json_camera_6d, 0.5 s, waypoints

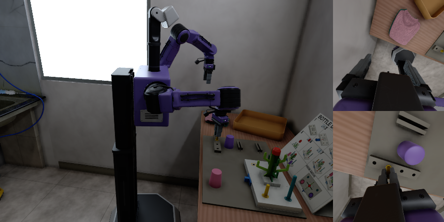R 301 135 1250, -3 93 37, 35 36 -87, 11. L 294 -223 1541, -3 93 37, 3 37 -93, 94. Base. Camera 639, 3 -93 -37
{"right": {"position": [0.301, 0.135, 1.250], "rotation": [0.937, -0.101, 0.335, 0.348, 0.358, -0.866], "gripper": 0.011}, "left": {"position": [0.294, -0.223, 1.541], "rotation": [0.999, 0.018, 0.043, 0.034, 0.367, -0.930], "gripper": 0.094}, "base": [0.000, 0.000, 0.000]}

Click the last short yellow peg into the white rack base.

{"right": {"position": [0.304, 0.098, 1.224], "rotation": [0.936, -0.098, 0.338, 0.350, 0.351, -0.868], "gripper": 0.000}, "left": {"position": [0.294, -0.223, 1.541], "rotation": [0.999, 0.018, 0.044, 0.034, 0.367, -0.930], "gripper": 0.094}, "base": [0.000, 0.000, 0.000]}
